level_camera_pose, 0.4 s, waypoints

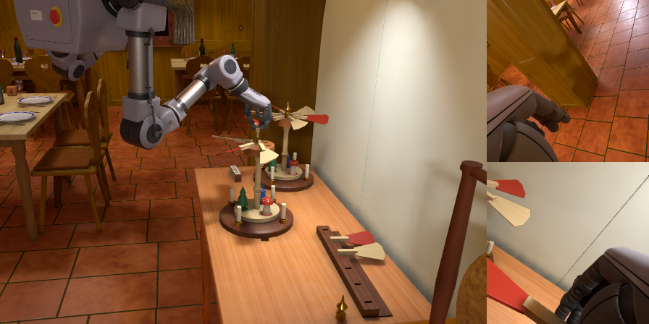R 56 379 1355, 5 100 8, 98 -7 17, 7, tips 15 35 124, 21 56 126, 5 56 125, -12 43 55, -28 40 51. L -457 278 1946, 0 100 0, -57 0 -82, 96, tips 15 12 123, 26 -105 124, 5 -106 125, -16 -106 122, -40 -102 103. Base. Camera 1526, 1 35 94, 100 -3 0
R514595589505600508598493517007t500500500i500500500m500500500r500500500l500500500 L386570736500600500443500418096t500500500i500500500m500500500r500500500l500500500 B500500500

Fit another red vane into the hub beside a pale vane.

R514598590505600508598493520000t504532484i498480491m500485491r500498501
